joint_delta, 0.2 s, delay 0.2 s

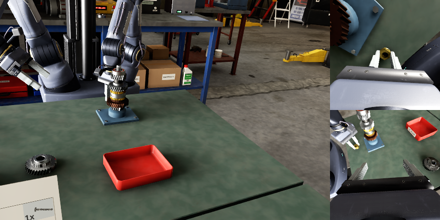R joints 9 11 -19 99 37 73 67, 442 -263 971, 26 72 -64, 94 -34 0, 105. L joints -58 34 -25 118 -4 42 159, 327 17 819, 0 0 -100, -85 -52 0, 29. Torso joints 402. Base. Camera 1486 -346 1362, -79 43 -43, 43 90 10

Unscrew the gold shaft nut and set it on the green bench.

L499501499500501500500522 B500500500
